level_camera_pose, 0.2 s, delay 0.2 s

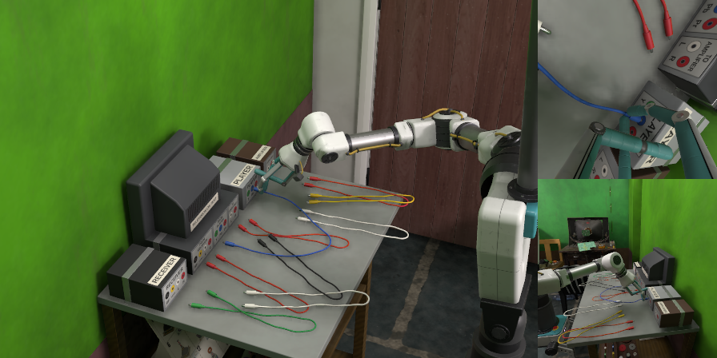R -29 1410 2022, -53 83 19, -78 -56 28, 33, tips 0 53 154, 8 2 199, -8 -1 198. Base. Camera 1454, -1 56 83, 100 1 0
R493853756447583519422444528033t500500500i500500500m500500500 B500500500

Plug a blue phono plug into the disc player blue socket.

R492852756447583519422444528018i488501497m510503497
